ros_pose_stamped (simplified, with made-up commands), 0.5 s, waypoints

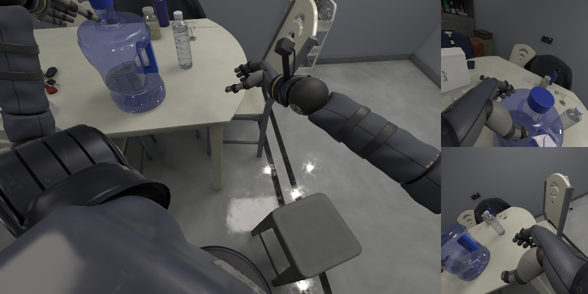R 487 313 964, -31 83 -47, 94 33 -2, 67, tips 15 6 125, 21 88 126, 4 88 125, -12 89 122, -28 90 109. L 322 696 1079, 74 8 -67, 11 -99 0, 80, tips 15 0 124, 21 -95 125, 4 -95 125, -12 -96 122, -28 -96 106. Camera 105 46 1315, 43 36 -82, 64 -77 0
right_pose: {position: {x: 0.4867, y: 0.3135, z: 0.9635}, orientation: {x: -0.499, y: -0.696, z: -0.289, w: 0.428}}
right_gripper: {position: 0.0670}
right_thumb: {thumb_x: 0.0150, thumb_y: 0.0059, thumb_z: 0.1247}
right_index: {index_x: 0.0207, index_y: 0.0880, index_z: 0.1258}
right_middle: {middle_x: 0.0042, middle_y: 0.0878, middle_z: 0.1253}
right_ring: {ring_x: -0.0123, ring_y: 0.0885, ring_z: 0.1216}
right_little: {little_x: -0.0278, little_y: 0.0902, little_z: 0.1089}
left_pose: {position: {x: 0.3222, y: 0.6964, z: 1.0787}, orientation: {x: -0.913, y: -0.049, z: -0.404, w: 0.021}}
left_gripper: {position: 0.0799}
left_thumb: {thumb_x: 0.0154, thumb_y: -0.0001, thumb_z: 0.1242}
left_index: {index_x: 0.0207, index_y: -0.0950, index_z: 0.1255}
left_middle: {middle_x: 0.0041, middle_y: -0.0950, middle_z: 0.1252}
left_ring: {ring_x: -0.0123, ring_y: -0.0956, ring_z: 0.1215}
left_little: {little_x: -0.0281, little_y: -0.0961, little_z: 0.1065}

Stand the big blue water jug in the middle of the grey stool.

right_pose: {position: {x: 0.4829, y: 0.3210, z: 0.9612}, orientation: {x: -0.488, y: -0.692, z: -0.298, w: 0.440}}
right_gripper: {position: 0.0672}
right_thumb: {thumb_x: 0.0152, thumb_y: 0.0056, thumb_z: 0.1247}
right_index: {index_x: 0.0206, index_y: 0.0882, index_z: 0.1258}
right_middle: {middle_x: 0.0042, middle_y: 0.0880, middle_z: 0.1253}
right_ring: {ring_x: -0.0123, ring_y: 0.0883, ring_z: 0.1216}
right_little: {little_x: -0.0277, little_y: 0.0902, little_z: 0.1093}
left_pose: {position: {x: 0.3752, y: 0.7030, z: 1.0708}, orientation: {x: -0.913, y: -0.049, z: -0.405, w: 0.021}}
left_gripper: {position: 0.0648}
left_thumb: {thumb_x: 0.0151, thumb_y: -0.0053, thumb_z: 0.1242}
left_index: {index_x: 0.0207, index_y: -0.0888, index_z: 0.1255}
left_middle: {middle_x: 0.0042, middle_y: -0.0885, middle_z: 0.1252}
left_ring: {ring_x: -0.0123, ring_y: -0.0887, ring_z: 0.1215}
left_little: {little_x: -0.0275, little_y: -0.0911, little_z: 0.1081}
